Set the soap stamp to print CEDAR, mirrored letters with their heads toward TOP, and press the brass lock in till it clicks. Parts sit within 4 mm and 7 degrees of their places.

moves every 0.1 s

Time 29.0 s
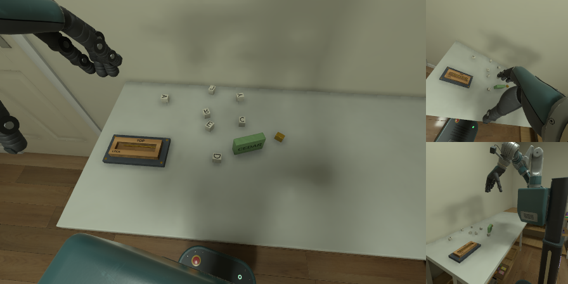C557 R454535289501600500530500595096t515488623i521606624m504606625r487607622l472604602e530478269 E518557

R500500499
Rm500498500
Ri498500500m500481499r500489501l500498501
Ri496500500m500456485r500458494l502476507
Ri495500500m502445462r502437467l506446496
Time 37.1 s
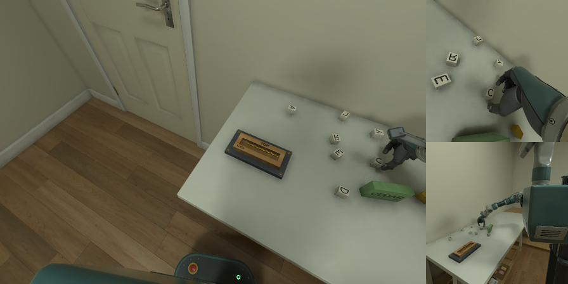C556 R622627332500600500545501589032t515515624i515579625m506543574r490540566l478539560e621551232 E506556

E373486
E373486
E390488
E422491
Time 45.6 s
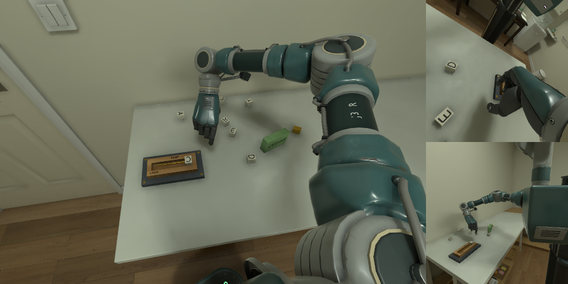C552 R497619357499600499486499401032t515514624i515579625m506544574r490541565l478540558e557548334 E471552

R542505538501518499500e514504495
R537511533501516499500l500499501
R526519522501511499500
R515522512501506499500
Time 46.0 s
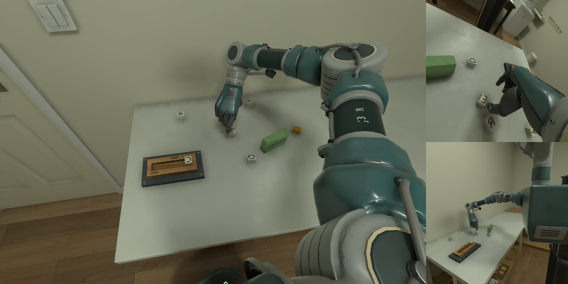C552 R512624371500600500464500407032t515514624i515579625m506544574r490540566l478539559e561551332 E471552

R505515504
R501505500
hold
hold
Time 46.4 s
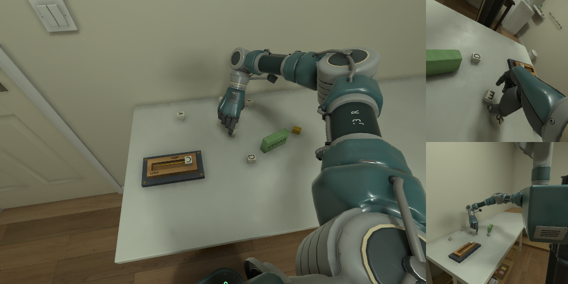C552 R513628373500600500463500407032t515514624i515579625m506544574r490540566l478539560e561553333 E471552

R499503499t500503500i500497500
R499507499500499501500t500505500i500495500
R499511499i500495500
R500512498t500504500i500494500
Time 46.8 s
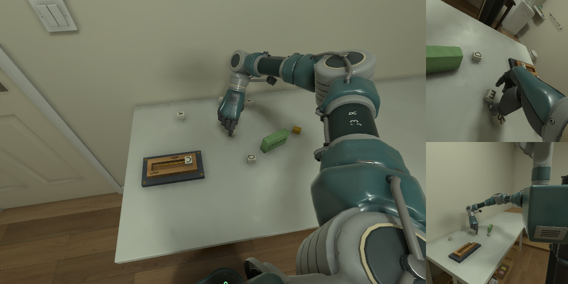C552 R513630373499600500464500407027t515517624i515575625m506544574r490540566l478539560e560555333 E471552

R500510498t500504500i500494500
R500506498t500504500i500494500
Rt500504500i500494500
Rt500504500i500494500
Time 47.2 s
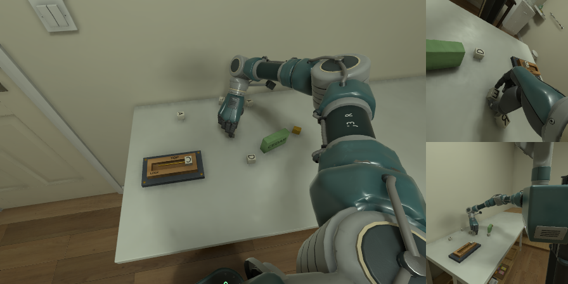C552 R513634373499600500464500407019t515522624i515569626m507544574r490540566l478539560e559557333 E471552

R499499499t500504500i501494500
Rt500504500i501494500
R499498499t500502500i501496499
R499489498500501500500t500507498i501492497m500500499r500500498l501500499
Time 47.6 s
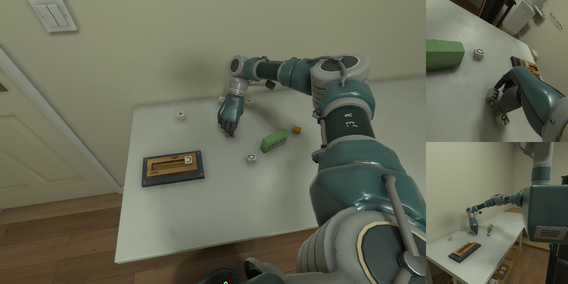C552 R513634373499600500464500407015t515524625i516564626m507544574r490540566l478539560e559557333 E471552

R498478497500503500500t501513497i502488496m500500497r500500497l501500497e505489499
R494469494500509500500t501514496i501488496e512484496
R489467490501517500500t501514497m500500497r500500497l501500497e520485492
R483471485501527500500m500500497r500500497l501501497e526487488
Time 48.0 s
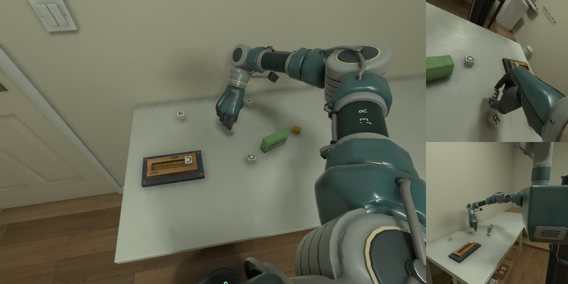C552 R511623371500600501452500412013t515525624i515563625m507544571r490540563l479539556e565551331 E471552

R477478482500535500500i502488497m500500497
R473486479500541500500m500500497r500500497l500500498
R472491478500544500500m500500497l500500498
R471495477500545501500i502487496m500500497r500501497l500500498e529495480
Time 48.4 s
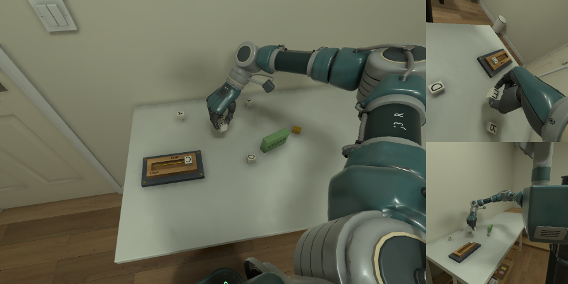C552 R501616363501600501413501451013t515525624i515563626m507544567r490540559l479539553e578548324 E471552

R472499477500544501500e520493485
R475500480501538500500m500500497l500501499
R478500483501533500500
R480499485500530501500m500501498r500501499l500501499
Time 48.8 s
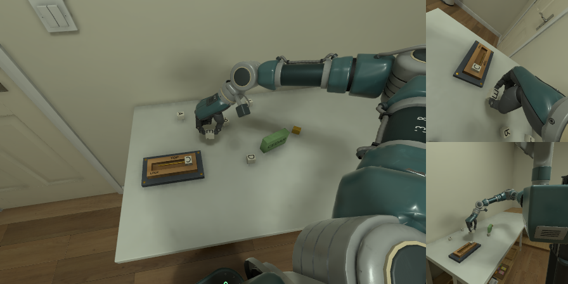C552 R491616356501600501400501505013t515525624i515563626m507544564r490541557l479540552e583545319 E471552

R481499485500528501500
R482499484500527500500e498503502
R482499485500528500500r499501499l500501499e495510505
R482500485500530500500e492514508
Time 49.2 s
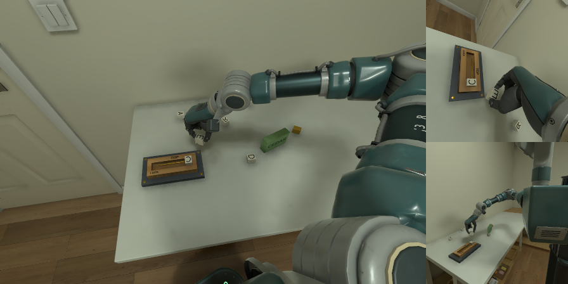C552 R484616350501600500407501538014t515525624i515563626m507545563r490541557l478541551e582545320 E471552

R479499485501532500500e483519514
R477500483501535500500
R475501482501539501500
R474503481501541501500e447517526
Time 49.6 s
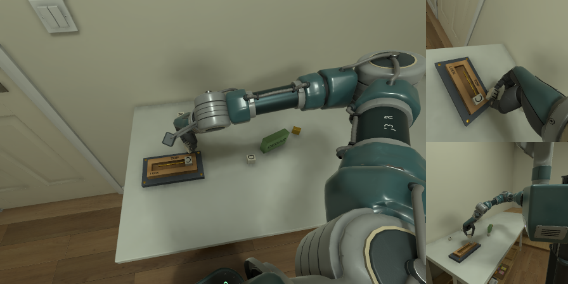C552 R474617343501600500441500581014t515525624i515563626m507545563r490542556l478542551e571552328 E471552

R476505482501537500500e444516524
R480509484500530500500e450513518
R488514490500520500500
R494516494500511500500
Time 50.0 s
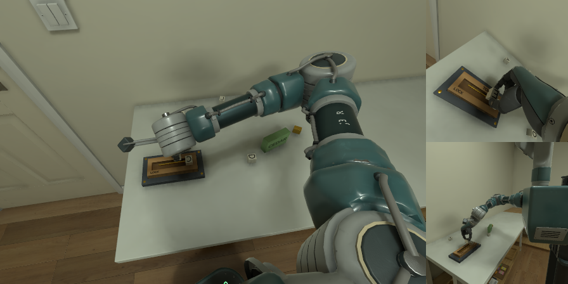C552 R467619337500600500478500597014t515525624i515563626m507545563r490542556l478542551e551557336 E471552

R499512497
R500505498500501499500
hold
hold
